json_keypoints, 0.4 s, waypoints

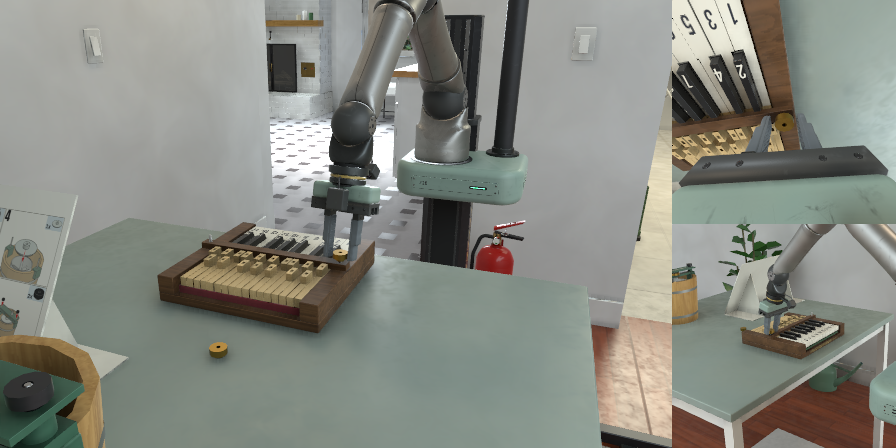R 662 -53 85, 23 -2 -97, 9 100 0, 36. Base. Camera 1494 266 464, -87 -34 -34, -37 93 0
{"arm": {"points": [634.1, -50.9, 201.8, 659.7, -81.1, 85.1, 664.6, -25.0, 85.2]}, "base": [0.0, 0.0, 0.000]}

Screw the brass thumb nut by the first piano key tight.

{"arm": {"points": [663.2, -53.7, 204.1, 666.0, -81.7, 84.1, 660.1, -25.7, 84.2]}}
